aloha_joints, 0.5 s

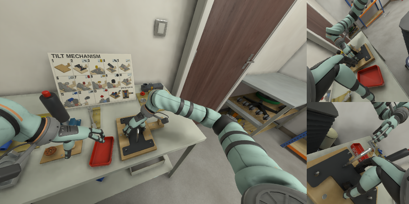R joints 63 59 -41 109 119 -82 -15, 493 -125 33, 4 2 -100, -3 100 2, 68, tips 13 -3 105, 20 79 106, 6 77 105. L joints 83 62 -53 123 111 -74 21, 444 56 111, 0 0 -100, -20 98 0, 81, tips 13 10 103, 18 -89 104, 3 -90 105. Torso joints 135. Base. Head -25 25. Camera 224 -40 463, 66 -39 -64, -41 -90 12
[1.444, 1.074, -0.919, 2.153, 1.942, -1.295, 0.372, 1.00, 0.013, 0.010, 0.103, 0.018, -0.089, 0.104, 0.003, -0.090, 0.105, 1.093, 1.027, -0.708, 1.901, 2.074, -1.428, -0.267, 0.85, 0.013, -0.003, 0.105, 0.020, 0.079, 0.106, 0.006, 0.077, 0.105, 0.135, 0.000, 0.000, 0.000, -0.444, 0.444]

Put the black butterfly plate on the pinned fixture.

[1.445, 1.075, -0.918, 2.154, 1.943, -1.295, 0.373, 1.00, 0.013, 0.010, 0.103, 0.018, -0.089, 0.104, 0.003, -0.090, 0.105, 1.108, 1.036, -0.706, 1.905, 2.091, -1.435, -0.256, 0.86, 0.013, -0.002, 0.105, 0.020, 0.079, 0.106, 0.006, 0.078, 0.105, 0.134, 0.000, 0.000, 0.000, -0.444, 0.444]
